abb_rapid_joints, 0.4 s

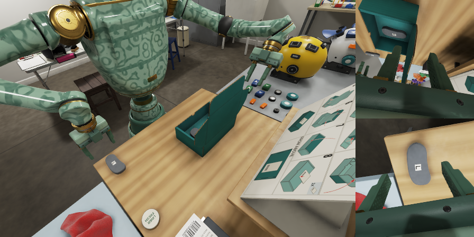R joints 33 89 -61 133 86 -77 67, 274 -377 102, 0 0 -100, -6 100 0, 83. L joints 64 36 -44 70 126 -109 -33, 567 213 213, -3 -60 -80, 100 -3 -1, 43. Torso joints 343. Base. Camera 769 -422 591, -53 49 -69, 72 69 -7
T_ROB_R: MoveAbsJ [32.6,89.4,-61.4,132.6,85.8,-76.9,67.1], vmax, fine, tool0;
T_ROB_R: g_MoveTo 82.9;
T_ROB_L: MoveAbsJ [63.7,36.0,-43.9,69.6,126.4,-109.1,-33.3], vmax, fine, tool0;
T_ROB_L: g_MoveTo 43.2;
Set_torso [343.3];
Set_base [0.0,0.0,0.0];

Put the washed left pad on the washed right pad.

T_ROB_R: MoveAbsJ [31.3,81.1,-62.3,124.5,82.1,-77.3,67.5], vmax, fine, tool0;
T_ROB_R: g_MoveTo 79.9;
T_ROB_L: MoveAbsJ [63.6,36.0,-43.9,69.7,126.4,-109.0,-33.3], vmax, fine, tool0;
